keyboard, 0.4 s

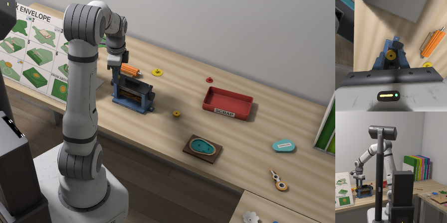R -126 1087 1269, 0 100 0, 7 0 100, 35. Base. Camera 1205, 4 70 71, 100 -6 0

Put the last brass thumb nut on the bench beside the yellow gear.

> x22
